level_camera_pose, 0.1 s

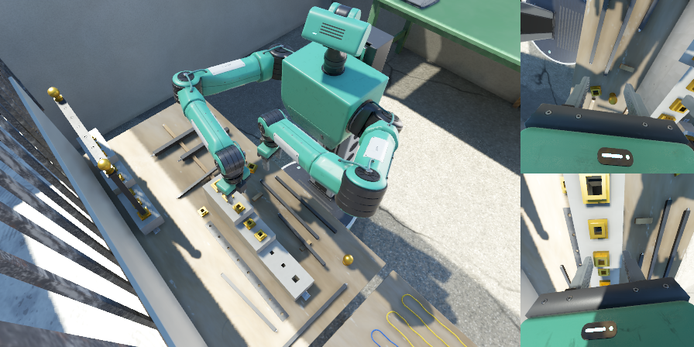R -113 927 517, 0 100 -1, 66 1 75, 51. L 15 920 654, 0 100 0, -65 0 -76, 60. Base. Camera 1121, -3 84 55, 100 3 0
R472732379500600499566501575051 L504730414500600500435500424060 B500500500

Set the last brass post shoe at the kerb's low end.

R463731391505600497561500579051 L496741423499600500444500417060
